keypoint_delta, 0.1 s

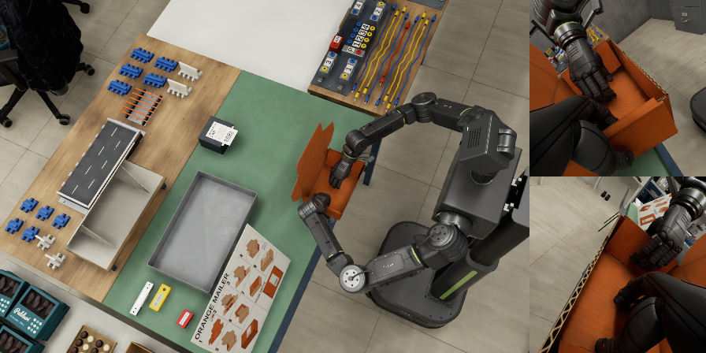R 166 1838 814, 0 100 -2, -63 -1 -77, 48, tips 14 11 105, 18 71 105, 4 72 106, -10 72 102, -23 73 92. L 91 1816 688, 7 99 -8, -38 -5 -92, 22, tips 13 -25 104, 17 -58 106, 3 -60 106, -11 -65 102, -23 -61 92. Base. Camera 1853, -7 91 42, 100 8 0

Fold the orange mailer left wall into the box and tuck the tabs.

R500501500503501504497501497t499498500i500500500m500499500r500499500l500501500 L497500493512502530499497499t500491498i500510498m500506499r500501500l500501500 B500500500
